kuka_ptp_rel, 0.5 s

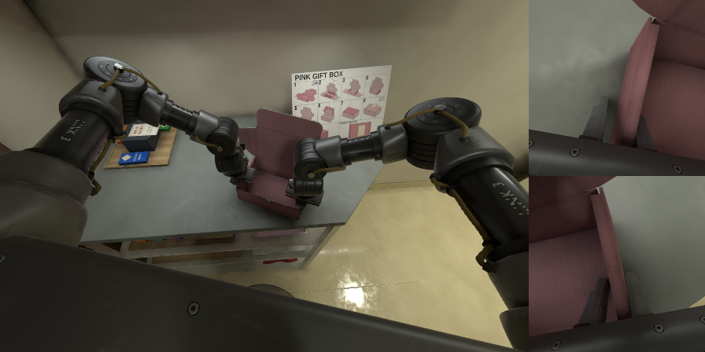R joints 85 1 -118 98 -69 -24 18, 488 -52 21, 28 -6 -96, -17 -98 1, 24. L joints 88 23 -123 105 -50 -27 -23, 528 170 24, 32 -6 -95, -18 -98 0, 24. Torso joints 826. Base. Head 11 54. Camera 121 14 652, 57 12 -81, 20 -98 0

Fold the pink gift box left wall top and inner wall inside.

R: PTP_REL {A1 0.41, A2 0.05, A3 0.23, A4 0.82, A5 -0.50, A6 -0.25, A7 1.07}
R: GRIP(23.9)
L: PTP_REL {A1 0.21, A2 -0.10, A3 0.20, A4 0.17, A5 -0.44, A6 0.11, A7 0.68}
L: GRIP(24.1)
